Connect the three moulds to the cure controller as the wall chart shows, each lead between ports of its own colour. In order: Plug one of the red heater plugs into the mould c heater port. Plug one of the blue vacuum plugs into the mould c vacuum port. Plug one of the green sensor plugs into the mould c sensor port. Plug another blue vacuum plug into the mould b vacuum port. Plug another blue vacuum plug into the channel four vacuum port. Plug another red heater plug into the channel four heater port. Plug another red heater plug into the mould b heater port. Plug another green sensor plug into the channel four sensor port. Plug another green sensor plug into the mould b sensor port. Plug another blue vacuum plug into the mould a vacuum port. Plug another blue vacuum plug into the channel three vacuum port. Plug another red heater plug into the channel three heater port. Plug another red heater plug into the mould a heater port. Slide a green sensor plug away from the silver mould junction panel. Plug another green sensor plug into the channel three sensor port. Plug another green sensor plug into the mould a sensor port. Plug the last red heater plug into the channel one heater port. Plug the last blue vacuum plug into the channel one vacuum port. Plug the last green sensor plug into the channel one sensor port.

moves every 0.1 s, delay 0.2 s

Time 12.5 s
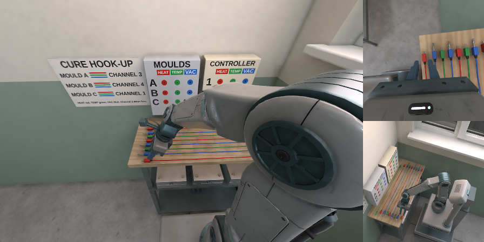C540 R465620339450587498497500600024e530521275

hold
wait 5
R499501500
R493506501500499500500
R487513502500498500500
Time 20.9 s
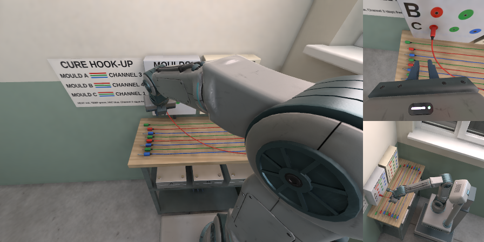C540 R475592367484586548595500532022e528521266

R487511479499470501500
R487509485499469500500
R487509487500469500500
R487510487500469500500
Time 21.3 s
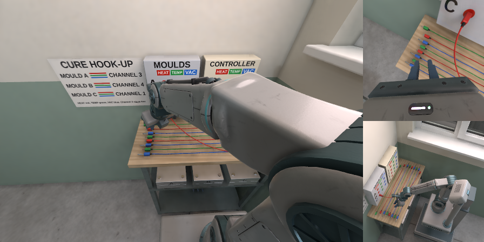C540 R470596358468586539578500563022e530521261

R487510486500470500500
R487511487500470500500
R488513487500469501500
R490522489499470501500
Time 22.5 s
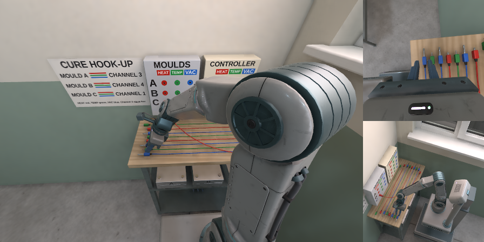C540 R461620348450587497495500600022e528523286

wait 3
R498512500500501500497
R496523500
R495526500
R496519500
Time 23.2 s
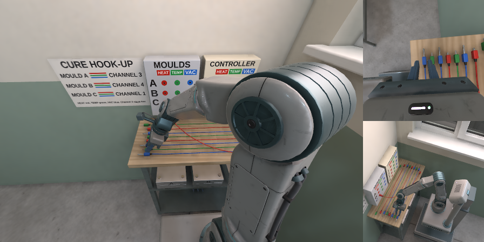C540 R460621348450587498495500600022e528523287

R497513499
R498510500
hold
R500502500
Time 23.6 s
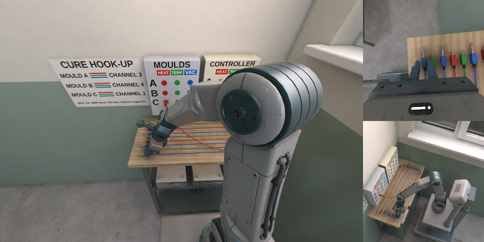C540 R459631348450587498496500600019e526525293

hold
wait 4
R500500500500500500481
hold
hold
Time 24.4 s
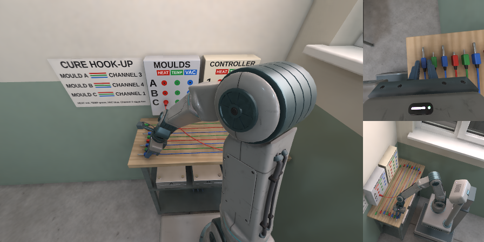C540 R458632348450587498496500600019e526525294

hold
R502492500500501500500
R504477500500502499500
R511460501500505495500
R519450501500510489500
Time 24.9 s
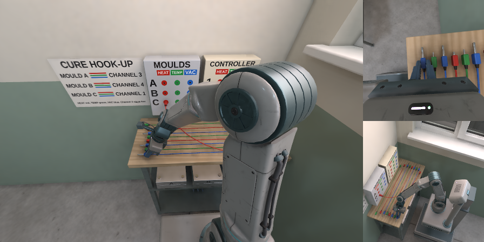C540 R459631348450587498496500600013e526525293

R528446503499516484500
R533446505498522483500
R535453511498526487500
R534464516498529493500
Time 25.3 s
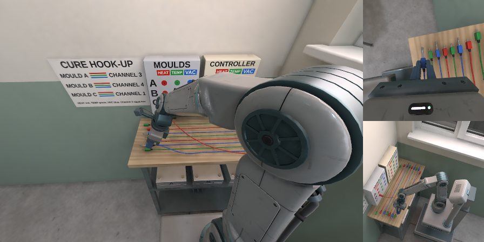C540 R466612349461592503509500600013e529522278

R531475520500530499500
R529483523502530503500
R528488523504530505500
R527489524505529506500
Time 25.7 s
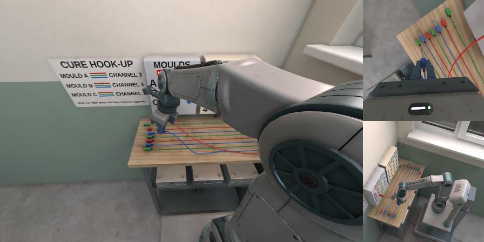C540 R480596355475596515551500586013e532521268

R527489524506529505500
R528488524507530504500
R528489524507530503500
R528489524507530503500
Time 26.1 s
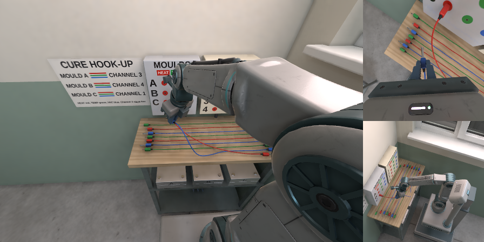C540 R490592364476593529578500562013e533521265

R527494528506528502500
R527502534506525501500
R524510537504520500500
R519515533502513500500
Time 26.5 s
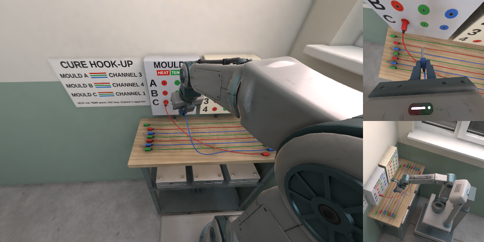C540 R503588376490588547598500521013e532521266

R511512523501507500500
R505507511
hold
hold
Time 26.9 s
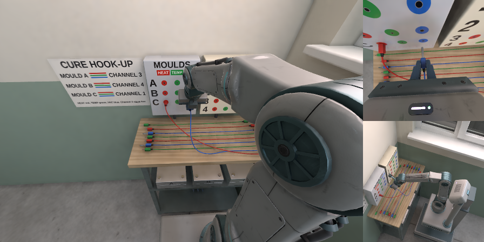C540 R509592386497587550600500505013e532521274

hold
hold
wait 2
R500500504498500500500
R500500508497500500500
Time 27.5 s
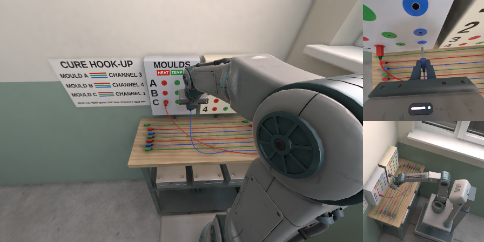C540 R510593387498587550600500505013e532521275

R500500514
R500500516499500500500
R499499517
R499500517
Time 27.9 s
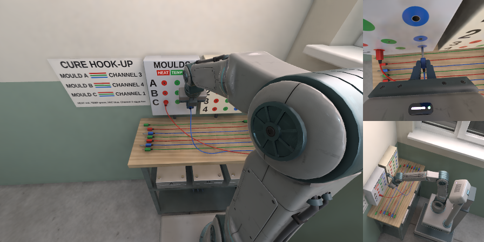C540 R510593391498588548600500505013e532522279

R499500518
R499500518
R499500518
hold
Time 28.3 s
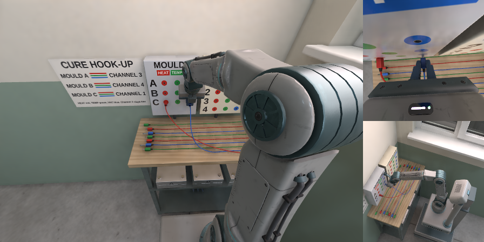C540 R509593397498589546600500504013e532523286

R499500505
R500500499
R500500498
hold
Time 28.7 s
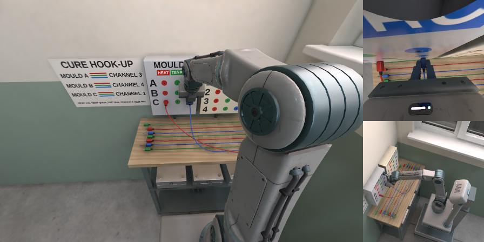C540 R509593398498589546600500504013e532523288

hold
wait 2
R500500499500500500514
R500500499500500500509
hold
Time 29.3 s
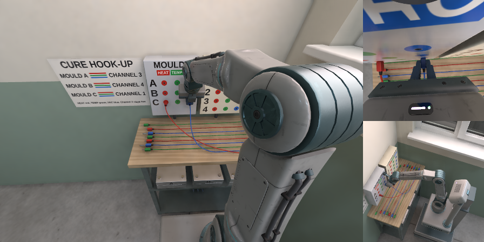C540 R509593398498588548600500505018e532523287

hold
R500493495500499500500
R499480486500498500500
R494478472500491500500
